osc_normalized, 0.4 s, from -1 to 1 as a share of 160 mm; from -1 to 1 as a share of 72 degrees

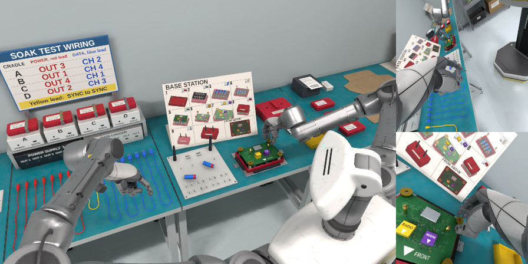R 613 -376 54, 0 1 -100, 96 -27 -1, 25, tips 15 29 134, 25 71 135, 7 71 135, -11 43 71. L 512 321 231, 0 15 -99, -6 99 14, 0, tips 27 -85 102, 31 -119 131, 6 -44 70, -11 -41 63. Base. Camera -113 455 998, 65 -40 -65, -54 -84 -1

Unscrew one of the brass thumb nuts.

[0.007, 0.004, -0.003, -0.001, -0.002, -0.661, 0.50, 0.000, 0.000, 0.000, 0.000, 0.000, 0.000, 0.000, 0.000, 0.000, 0.000, 0.000, 0.000, 0.000, 0.002, -0.001, 0.000, 0.000, 0.000, 1.00, 0.000, 0.000, 0.000, 0.000, 0.000, 0.000, 0.000, 0.000, 0.000, 0.000, 0.000, 0.000, 0.000, 0.000, 0.000]
